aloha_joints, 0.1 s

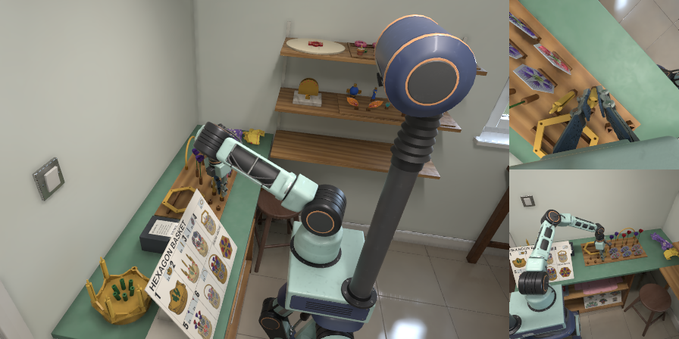R joints 12 69 -53 83 52 51 45, 418 -440 63, -9 -15 -98, -86 50 0, 14. Torso joints 381. Base. Camera 141 705 970, 10 -83 -55, -99 -15 6
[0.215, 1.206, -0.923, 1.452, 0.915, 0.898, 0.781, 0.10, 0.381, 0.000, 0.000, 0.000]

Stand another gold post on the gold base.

[0.206, 1.177, -0.938, 1.463, 0.897, 0.916, 0.783, 0.00, 0.381, 0.000, 0.000, 0.000]
